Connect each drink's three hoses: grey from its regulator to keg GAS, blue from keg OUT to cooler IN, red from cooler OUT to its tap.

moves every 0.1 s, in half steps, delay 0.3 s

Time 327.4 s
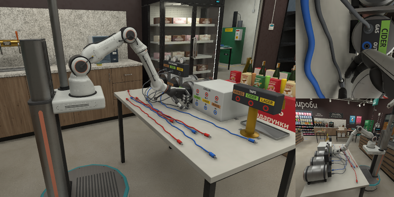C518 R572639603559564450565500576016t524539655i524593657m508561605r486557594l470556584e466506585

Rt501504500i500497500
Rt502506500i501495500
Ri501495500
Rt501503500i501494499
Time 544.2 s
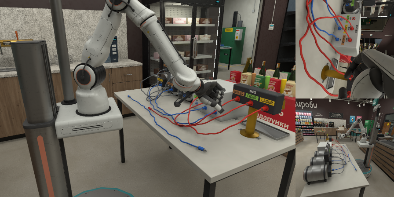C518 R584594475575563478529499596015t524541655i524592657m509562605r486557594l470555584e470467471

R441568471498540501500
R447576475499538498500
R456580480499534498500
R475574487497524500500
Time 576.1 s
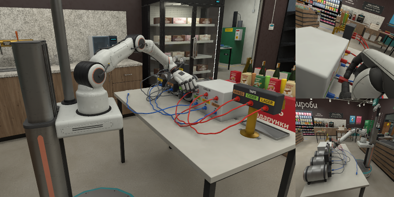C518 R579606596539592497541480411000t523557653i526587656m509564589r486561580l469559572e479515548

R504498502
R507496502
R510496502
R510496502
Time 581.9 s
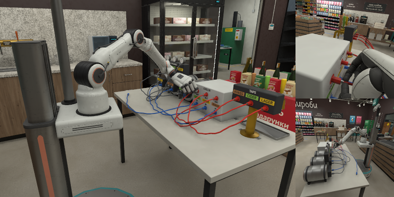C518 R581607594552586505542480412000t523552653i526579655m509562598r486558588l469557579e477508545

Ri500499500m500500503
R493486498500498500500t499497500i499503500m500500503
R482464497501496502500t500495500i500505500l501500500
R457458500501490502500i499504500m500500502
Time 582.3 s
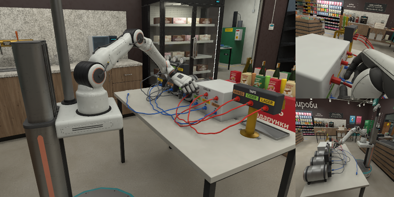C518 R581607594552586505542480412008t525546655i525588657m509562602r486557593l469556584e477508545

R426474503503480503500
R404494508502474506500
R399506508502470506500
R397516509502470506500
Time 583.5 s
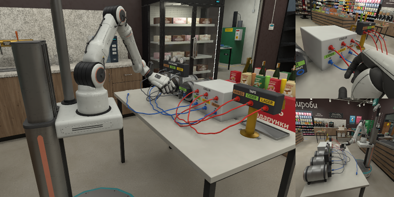C518 R530608601534588533582489444014t525541655i524592657m509562605r486557594l470556585e451477533

R401518511505470506500
R401516514505470506500
R401518514502468506500
R403518513502468506500
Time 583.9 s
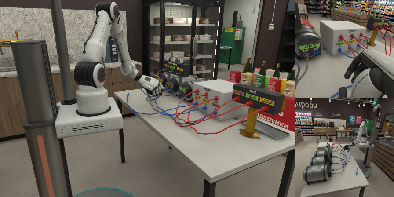C518 R507612604523588541593493464014t525541655i524592657m509562605r486557594l470556585e443473530

R404518514504470507500
R421520512504474507500
R448526507502482506500
R474522504503488503500
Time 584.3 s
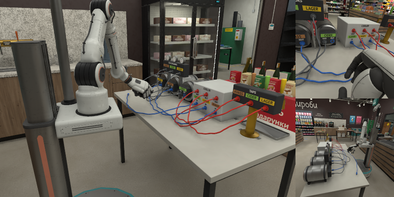C518 R488616607511588546598496483014t525541655i524592657m509562605r486557594l470556585e438472529

R491510502
hold
hold
hold
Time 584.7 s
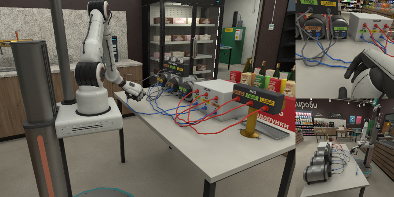C518 R474621609502588548600499498014t525541655i524592657m509562605r486557594l470556585e435473532

hold
R503498500
hold
hold
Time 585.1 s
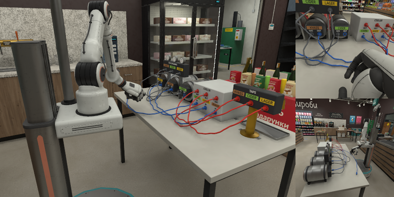C518 R474621610501587549600500498014t525541655i524592657m509562605r486557594l470556585e435473532

R500498497
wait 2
B500502500
B500511500
B499523500
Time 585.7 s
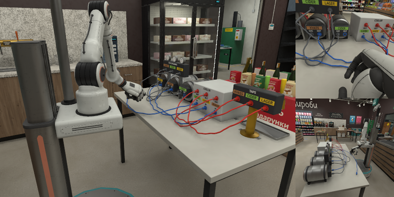C518 R475621610501587549600500498014t525541655i524592657m509562605r486557594l470556585e436473531

B499535500
B499544501
B499552501
B499558500
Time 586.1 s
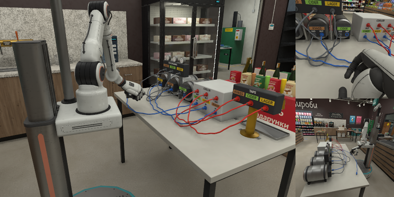C518 R472621618501587549600500498014t525541655i524592657m509562605r486557594l470556585e433473540

B498562500
B498565500
B498565501
B498562501
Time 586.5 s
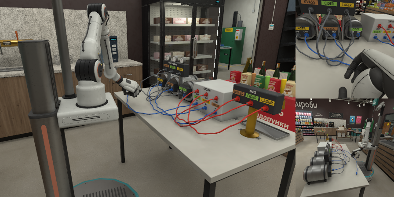C518 R464621642501587549600500498014t525541655i524592657m509562605r486557594l470556585e425473563

B499557500
B499550500
B499541500
B499532500
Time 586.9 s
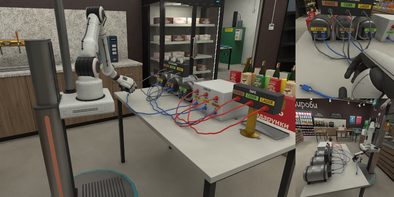C518 R456621665501587549600500498014t525541655i524592657m509562605r486557594l470556585e418473583

B499521500
hold
hold
hold
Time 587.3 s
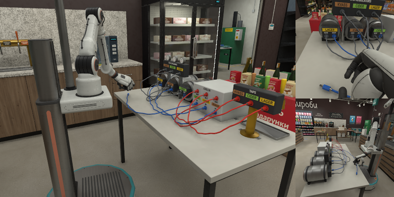C518 R450621681501588548600500498014t525541655i524592657m509562605r486557594l470556585e412473601

hold
hold
hold
hold
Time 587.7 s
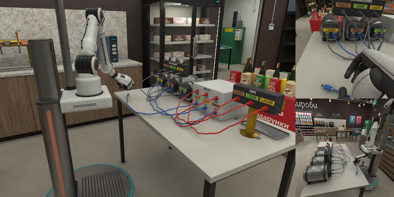C518 R450621681501587549600500498014t525541655i524592657m509562605r486557594l470556585e411473603

R500520497
R502540499
R500546500
R500538500
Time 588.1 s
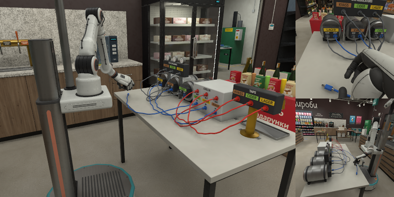C518 R450622681501587549600500498014t525541655i524592657m509562605r486557594l470556585e411474604

R500522497
R500506497
hold
hold
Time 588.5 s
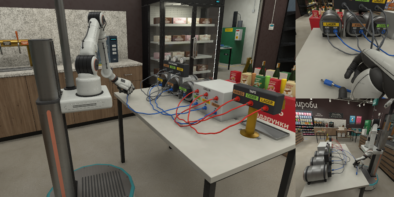C518 R450631682501587549600500498014t525541655i524592657m509562605r486557594l470556585e412479611

hold
R503508521i500501500
R507520544t500498500i500502500
R507532557500502500500
R506538556
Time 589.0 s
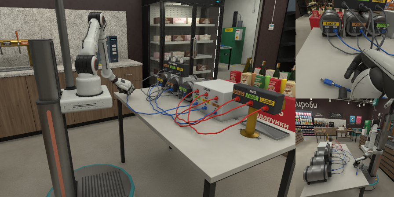C518 R450632683501587549600500498015t525541655i524592657m509562605r486557594l470556585e412481612

R503536537
R502528511
R500516497
hold
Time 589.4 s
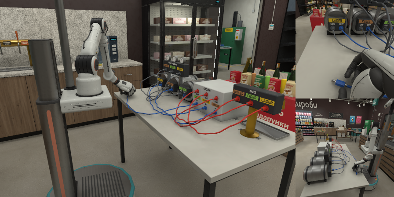C518 R452640695501588548600500497017t525539655i524594657m509562606r486557594l470556585e413490621

Rt499506500i500495500
hold
hold
Ri500496500
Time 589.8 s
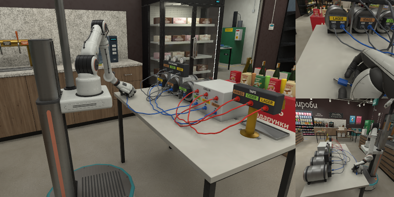C518 R452641695502587549600500497015t525540655i525593656m509562605r486557594l470556585e413491622

Ri501496500
Rt499501500
Rt499503501i500496501
R500504497502500499500i500496501
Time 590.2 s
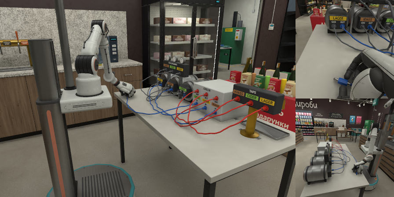C518 R451641695501587549600500497008t526545654i525587656m509562605r486557594l470556585e413491622

Rt499504501i500496501
Rt499499500i500499500
R502504496t500510496i502490495m500500498r500500498l500500498
Rt501521489i504481488m500499495r500500496l500500496
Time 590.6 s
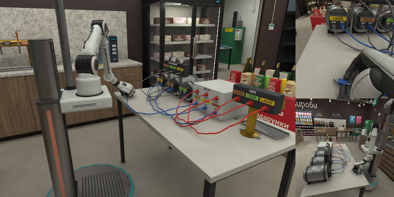C518 R451641695501587549600500497004t526547655i526583657m509562605r486557594l470556585e413492622

Rt503529484i506474482r500500496l501500496
Rt503527485i505475483m500500495r500500496l501501496
Rt503528486i505474484m500500495r500500496l501501496
Rr500501496
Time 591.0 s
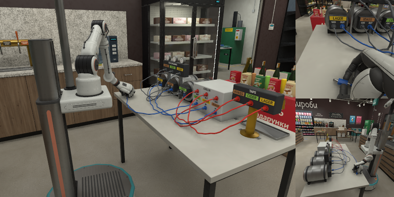C518 R452642695501587549600500497000t526550653i527581655m509561601r486557591l470556581e413492622

Rm500500496r500501496l500501497
Rm500500496r500501496l500501497
hold
R500488497m500501496r500501496l500501497
